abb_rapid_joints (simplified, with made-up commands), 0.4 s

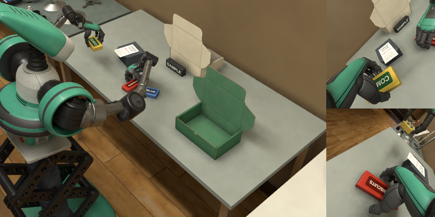R joints 71 2 -58 54 79 -73 -58, 559 93 798, 0 -1 -100, -10 99 -1, 82, tips 15 -2 124, 21 95 125, 4 95 125, -13 96 121, -27 94 107. L joints 26 45 9 112 52 -91 2, 513 362 926, 0 0 -100, -98 18 0, 50, tips 15 -11 125, 21 -76 126, 4 -76 126, -12 -76 122, -27 -73 109. Torso joints 205. Base. Camera -344 -1188 2066, 48 56 -68, 76 -65 1
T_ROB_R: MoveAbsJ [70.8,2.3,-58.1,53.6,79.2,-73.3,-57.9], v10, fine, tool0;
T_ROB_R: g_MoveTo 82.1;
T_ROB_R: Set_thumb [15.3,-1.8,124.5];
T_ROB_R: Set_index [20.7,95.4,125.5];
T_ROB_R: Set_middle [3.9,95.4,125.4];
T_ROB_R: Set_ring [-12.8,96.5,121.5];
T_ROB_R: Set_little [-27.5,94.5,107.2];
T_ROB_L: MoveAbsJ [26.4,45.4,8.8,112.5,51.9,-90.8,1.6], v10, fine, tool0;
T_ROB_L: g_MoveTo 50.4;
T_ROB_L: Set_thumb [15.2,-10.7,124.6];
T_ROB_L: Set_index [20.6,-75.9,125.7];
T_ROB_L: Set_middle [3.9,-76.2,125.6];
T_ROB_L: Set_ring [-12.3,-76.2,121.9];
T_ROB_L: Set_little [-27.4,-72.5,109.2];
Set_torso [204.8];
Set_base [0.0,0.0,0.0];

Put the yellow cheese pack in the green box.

T_ROB_R: MoveAbsJ [70.8,2.3,-58.1,53.7,79.2,-73.3,-57.9], v10, fine, tool0;
T_ROB_R: g_MoveTo 68.5;
T_ROB_R: Set_thumb [15.4,5.3,124.6];
T_ROB_R: Set_index [20.6,87.3,125.5];
T_ROB_R: Set_middle [3.9,87.1,125.4];
T_ROB_R: Set_ring [-12.7,88.1,121.4];
T_ROB_R: Set_little [-27.0,85.4,108.8];
T_ROB_L: MoveAbsJ [26.4,45.4,8.8,112.5,51.9,-90.9,1.7], v10, fine, tool0;
T_ROB_L: g_MoveTo 35.4;
T_ROB_L: Set_thumb [14.9,-25.8,123.4];
T_ROB_L: Set_index [21.2,-68.2,124.6];
T_ROB_L: Set_middle [4.1,-71.6,124.6];
T_ROB_L: Set_ring [-12.1,-74.4,121.6];
T_ROB_L: Set_little [-27.3,-72.4,109.2];
Set_base [0.1,0.1,0.0];
